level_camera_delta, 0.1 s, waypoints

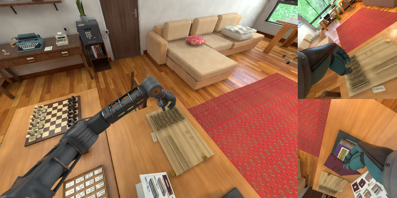R 489 625 -192, -23 28 93, 6 96 -27, 0, tips 17 40 124, 23 54 125, 9 53 125, -10 43 55. L 107 535 401, -3 100 -1, -90 -3 -43, 20, tips 15 -29 125, 24 -64 126, 6 -65 125, -10 -41 66. Base. Camera 816, 0 75 66, 100 0 0

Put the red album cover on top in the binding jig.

R506524487503498494500t499527487i497489496m497487494r500500500 L500500500500500500501t500500500r500500500 B500500500
